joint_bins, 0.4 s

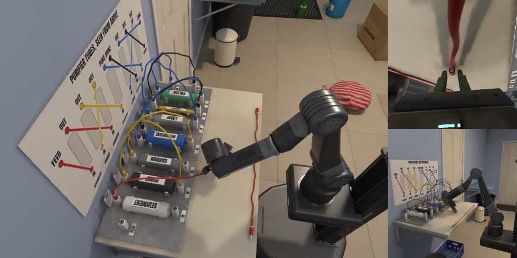R joints -18 33 90 -21 83 -34, 477 -11 24, -27 -47 -84, 87 -50 0, 25. Torso joints 325. Base. Camera 517 608 999, 11 -60 -79, -99 -17 0

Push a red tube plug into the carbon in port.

128 129 128 128 127 129 1 128 128 128 128
